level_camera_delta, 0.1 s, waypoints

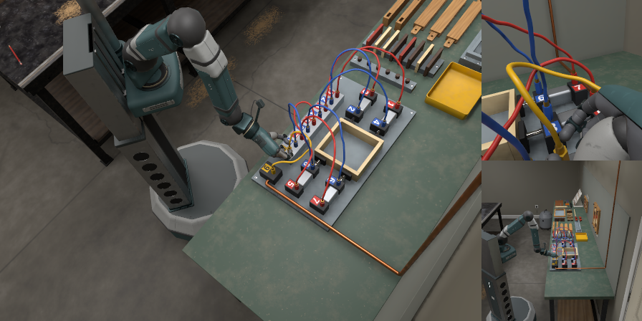R -24 1190 685, 72 67 17, 23 0 -97, 11, tips 19 28 108, 18 63 109, 6 44 65. Base. Camera 2100, -14 87 48, 99 16 0

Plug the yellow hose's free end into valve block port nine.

R500501500500500500498t498504499i500499499m500500509 B500500500
